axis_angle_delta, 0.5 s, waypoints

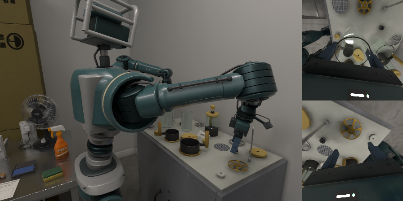R 489 -250 117, -12 18 -98, -83 -56 0, 89. L 451 216 185, 0 0 -100, 98 -20 0, 90. Base. Camera -146 -695 487, 46 86 -23, 88 -48 -2

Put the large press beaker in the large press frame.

right position: 0.0 0.0 0.0
left position: -1.2 -10.1 4.1; rotation: 0.70 -0.67 -0.25 0.2; gripper: 8.0
base: 0.0 0.0 0.0
